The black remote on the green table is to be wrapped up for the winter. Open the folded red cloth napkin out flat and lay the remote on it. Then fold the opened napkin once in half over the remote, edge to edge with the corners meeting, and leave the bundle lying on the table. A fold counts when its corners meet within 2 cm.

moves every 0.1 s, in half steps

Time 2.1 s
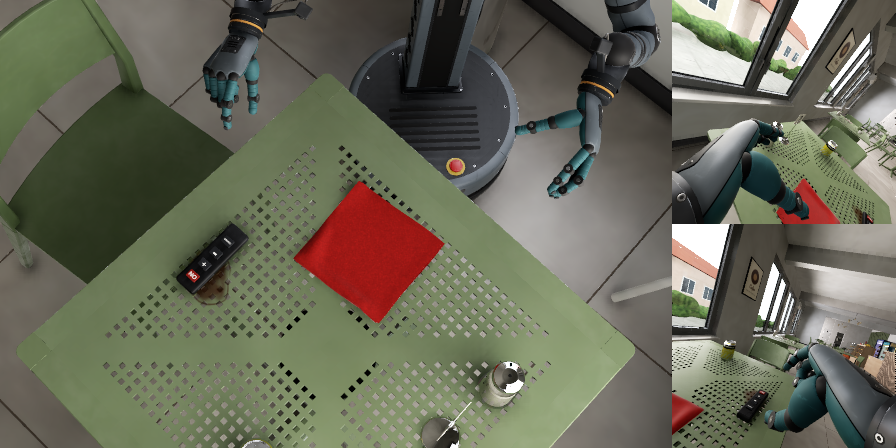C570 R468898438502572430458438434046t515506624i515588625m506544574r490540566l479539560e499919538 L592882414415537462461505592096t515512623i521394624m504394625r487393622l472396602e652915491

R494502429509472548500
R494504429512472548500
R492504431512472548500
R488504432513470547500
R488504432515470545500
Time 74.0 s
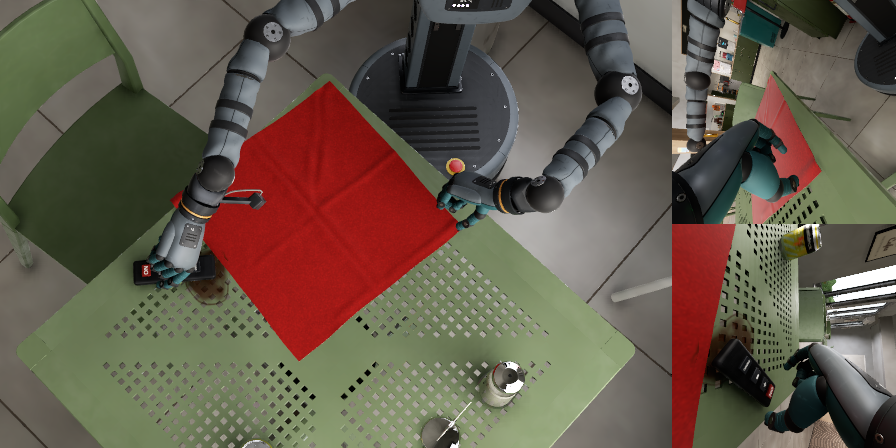C570 R433934385440580500500500400047t515505624i515588625m506544574r490540566l478539560e480886473 L564937410461587469564501423022t515479625i515427625m506457574r490460566l478460559e635900455

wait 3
R503500506
hold
hold
R503498506
hold
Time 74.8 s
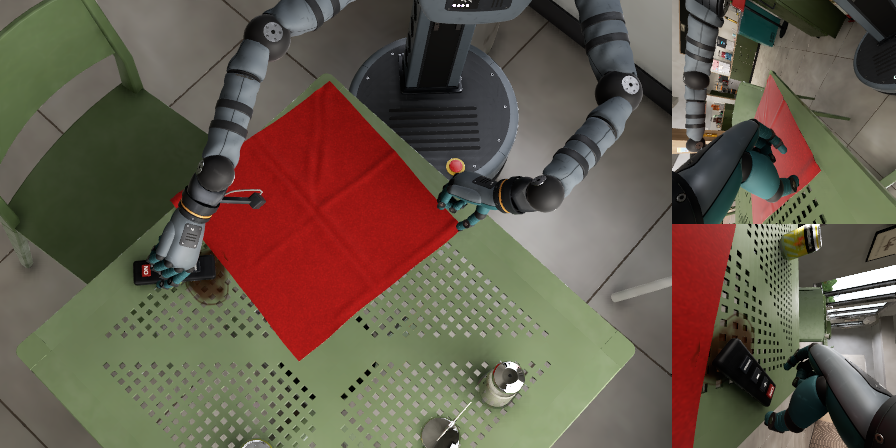C570 R433935385440580500500500400047t515505624i515588625m506544574r490540566l478539560e480886473 L564937410462587468565501424022t515479625i515427625m506457574r490460566l478460559e635900455

hold
R517508505500496500500
R530522507500492500500
R527534507500490500500
R517540505500490500500
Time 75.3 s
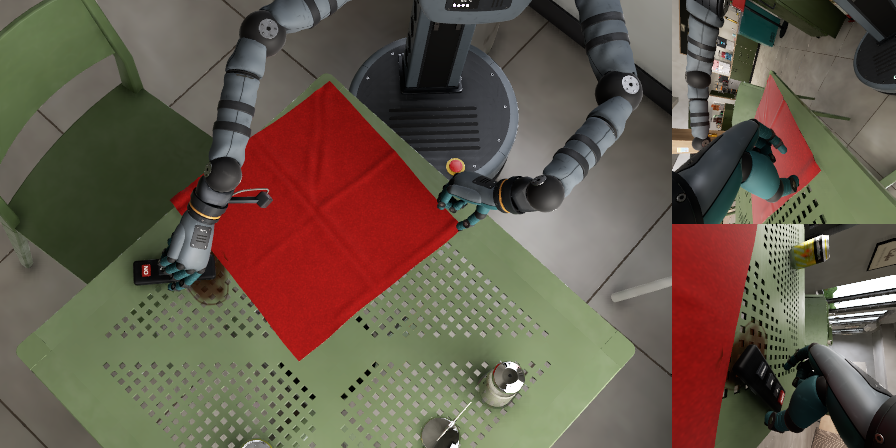C570 R437941385440580497506500400047t515505624i515588625m506544574r490540566l478539560e478886475 L564937410462587468565501424022t515479625i515427625m506457574r490460566l478460559e635900455

R510536504500490500500
R504526504499492501500
R504512504
R504504504500498500500
R504498504
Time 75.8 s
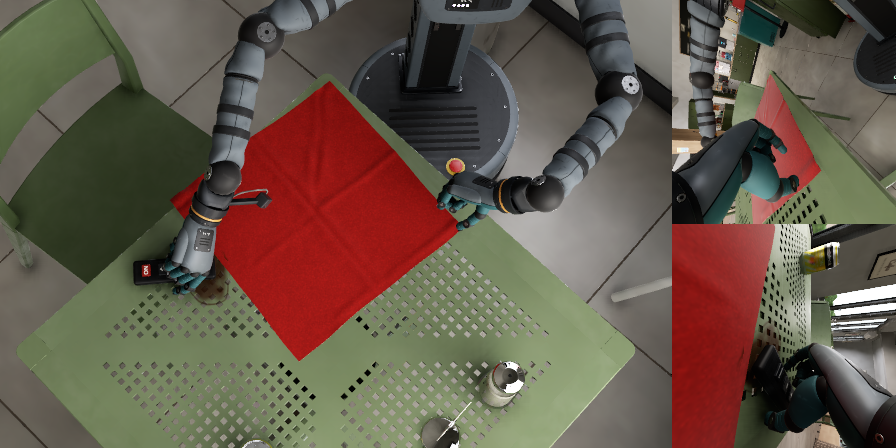C570 R437946385440580493511500401047t515505624i515588625m506544574r490540566l478539560e477889475 L564937410462587468564501424022t515479625i515427625m506457574r490460566l478460559e635900455

hold
Rt500503500i500496500
Rt500505500i500494500
Rt500505500i500494500
Rt500505500i500494500
Rt500504500i500495500
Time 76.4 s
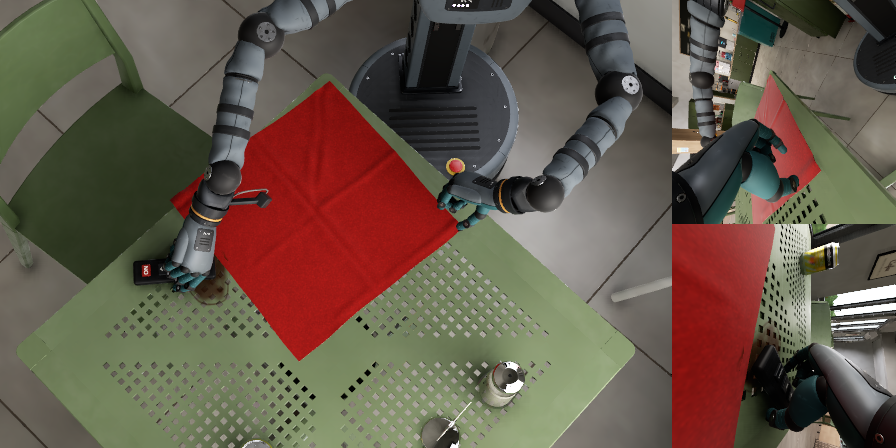C570 R438946385440580493511500401038t515510624i515582625m506544574r490540566l478539560e477889476 L564937410462587468565501424022t515479625i515427625m506457574r490460566l478460559e635900455

Rt500504500i500495500
Rt500504500i500495500
Rt500504500i500495500
Rt500504500i500495500
Rt500504500i500495500
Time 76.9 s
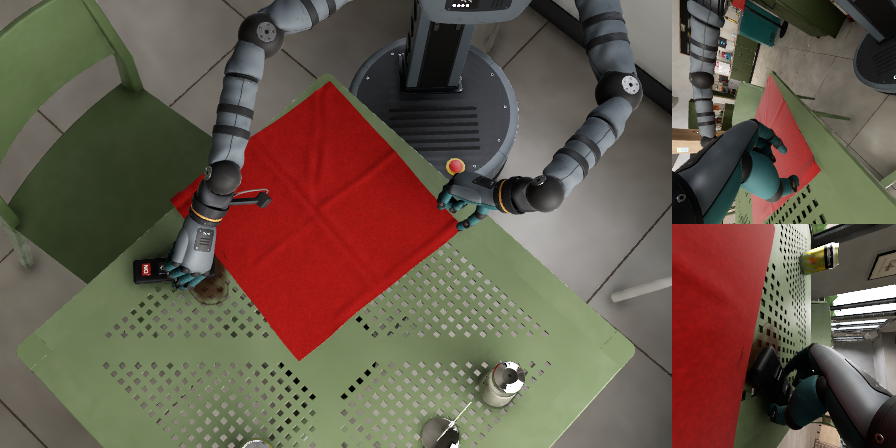C570 R438946385440580493511500401029t514516624i515575625m506544574r490540566l478539560e477889476 L564937410462587468565501424022t515479625i515427625m506457574r490460566l478460559e635900455

Rt500504500i500501500
Rt501504500i501496500l501500499
Rt501511499i501488498m500500497r500500498l501501498
Rt501518497i502479496r500500497l501500497
Rt501519496i502480495m500500497l501500497
Rt502522495i503479494m500500497r500500497l501500497
Rm500500497r500500497
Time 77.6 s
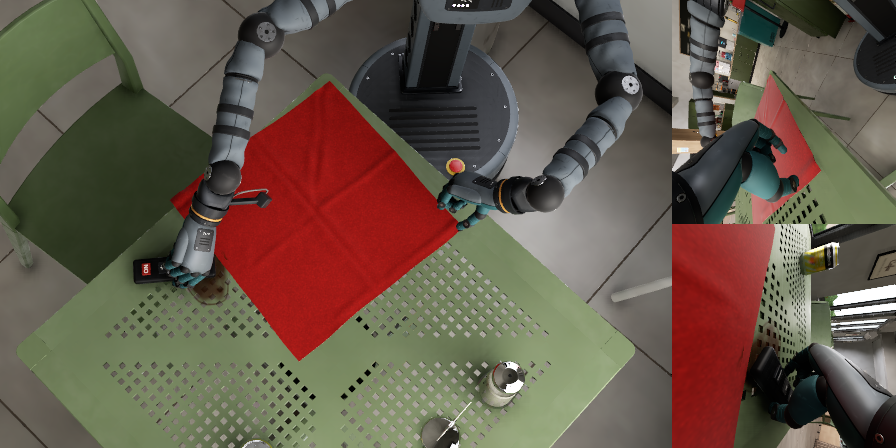C570 R438946385440580493511500401026t515518624i515573625m506544570r490540562l479539556e477889476 L564937410462587468565501424022t515479625i515427625m506457574r490460566l478460559e635900455

Rm500500497l500500498
Ri502479495m500500497r500500497l500500498
hold
Rm500500497r500501497l500501498
hold
Rm500500497l500501498
Rm500501498r499501498
R503496503
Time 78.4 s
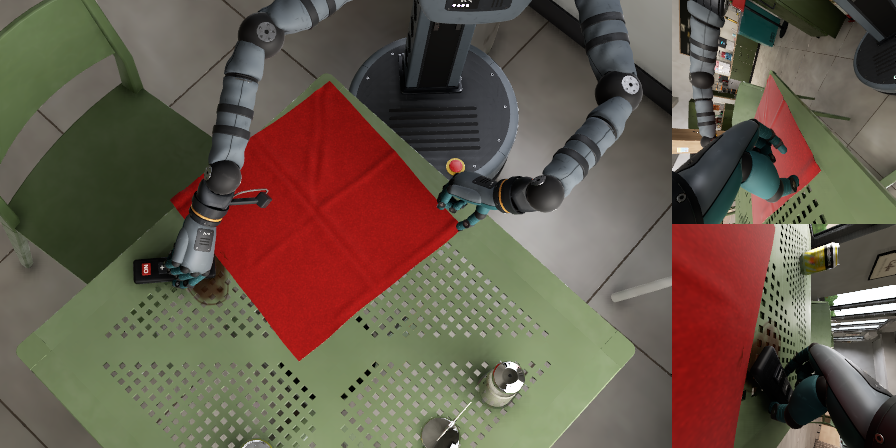C570 R438946385440580493511500401026t515518624i515573625m506544564r490541557l479540552e477889476 L564937410462587468565501424022t515479625i515427625m506457574r490460566l478460559e635900455

R503486503
R506472506500498500500t501521496m500501499r500502499l500501499
R511450514499494499500
R523436525500488497500
R543436542501482499500
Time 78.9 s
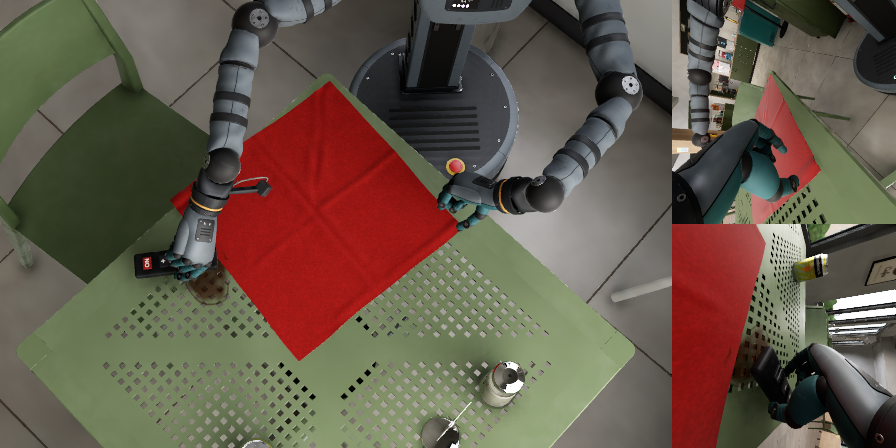C570 R440937387441581490516500401027t515518624i515573625m506546563r490543556l478541551e473886481 L564937410462587468564501424022t515479625i515427625m506457574r490460566l478460559e635900455

R560444556501480499500
R571458564500480497500
R577472567501480499500
R577484570501480499500
R578492571501480499500
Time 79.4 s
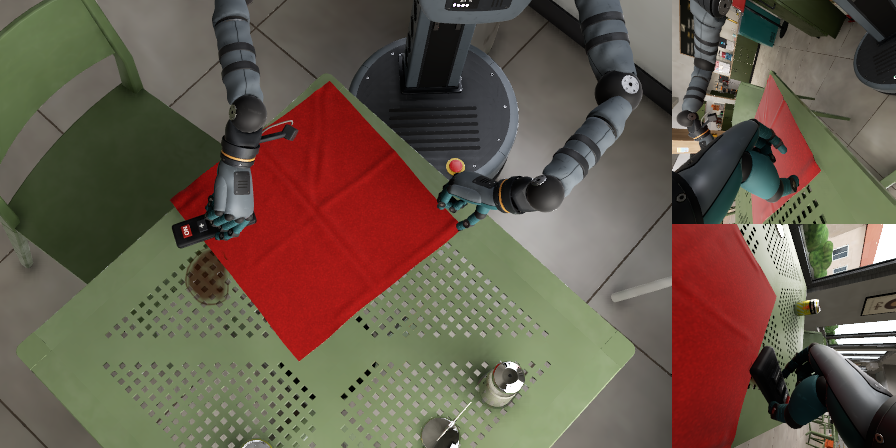C570 R459926403445581479535499406027t515518624i515573625m506546563r490543556l478541551e465888501 L564937410462587468564501424022t515479625i515427625m506457574r490460566l478460559e635900455

R580502573501480499500
R578510571501480499500
R577518570501480499500
R576530569501480501500
R568544562501480501500
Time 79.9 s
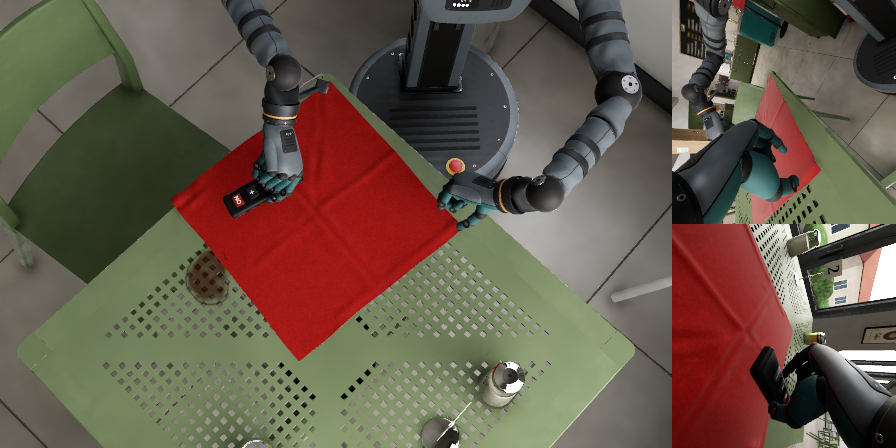C570 R480930422450581469552499415027t515518624i515573625m506546563r490543556l478541551e462895516 L564937410462587468564501424022t515479625i515427625m506457574r490460566l478460559e635900455

R560556553500480500500e502526538
R541558538500480500500
R521552521499484501500
R509540511501492501500
R504524504
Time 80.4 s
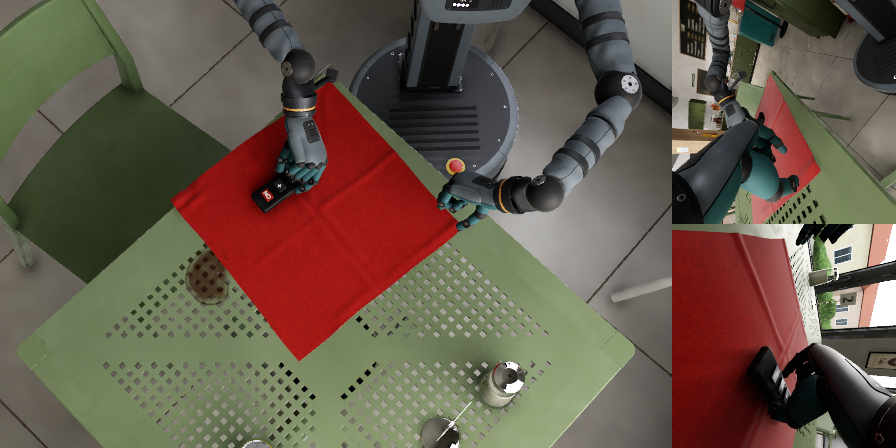C570 R489943429454580461564500423027t515518624i515573625m506546563r490543556l478541551e463900524 L564937410462587468564501424022t515479625i515427625m506457574r490460566l478460559e635900455

hold
R500508503501500499500
hold
hold
R501502504500500500500t502516497i503484496
